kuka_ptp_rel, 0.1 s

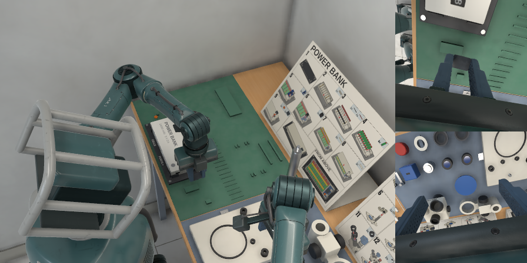R joints 141 42 -109 103 -50 98 -122, 376 -178 270, 0 0 -100, 0 100 0, 110. L joints 84 56 -75 130 93 -99 -17, 341 195 62, 0 -1 -100, 100 -1 0, 25. Torso joints 243. Base. Camera 85 -511 1125, 23 61 -76, 93 -36 -1

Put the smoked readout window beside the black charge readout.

R: PTP_REL {A1 -0.10, A2 0.05, A3 -0.07, A4 0.19, A5 -0.11, A6 -0.19, A7 0.06}
L: PTP_REL {A1 -1.18, A2 4.50, A3 0.87, A4 1.06, A5 -0.11, A6 0.39, A7 -3.48}
L: GRIP(21.7)
SET_torso({t1 1.5})
